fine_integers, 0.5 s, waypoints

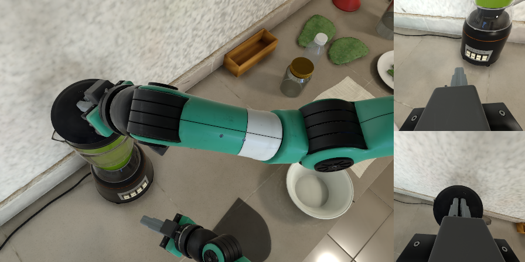R 503 221 432, 73 13 -67, 17 -99 0, 6. L 343 258 105, 74 28 -62, 35 -94 0, 0. Camera 169 285 919, 31 -32 -90, -67 -74 4
50328,22064,43160,-27972,-2432,-12488,557,34325,25825,10504,-26477,-4805,-12907,0

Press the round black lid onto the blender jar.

50325,22061,40857,-27950,-2425,-12500,11,34330,25825,10508,-26477,-4804,-12908,35
